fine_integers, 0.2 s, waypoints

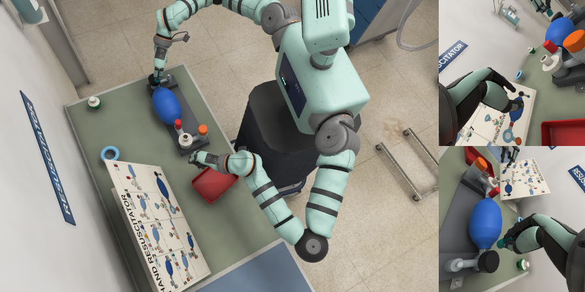R 502 -246 147, 22 0 -98, 43 90 9, 0, tips 13 34 104, 20 48 106, 5 43 104. L 464 126 137, 40 -11 -91, -74 55 -39, 13, tips 13 -22 105, 13 -57 105, 6 -37 62. Base. Camera 576 465 1156, -19 -34 -92, -95 30 8
50231,-24585,14656,6643,28491,704,0,1286,3404,10390,1973,4829,10559,491,4264,10352,46396,12639,13676,-12906,24868,-4114,1255,1282,-2185,10479,1286,-5699,10548,560,-3700,6180,0,0,0

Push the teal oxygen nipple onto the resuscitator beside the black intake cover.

47280,-27149,14377,5710,29820,272,19,1394,4220,10112,1848,4149,10293,486,4080,10257,46398,12637,13707,-12912,24860,-4116,1269,1273,-2156,10478,1258,-5725,10535,555,-3672,6109,3,0,1
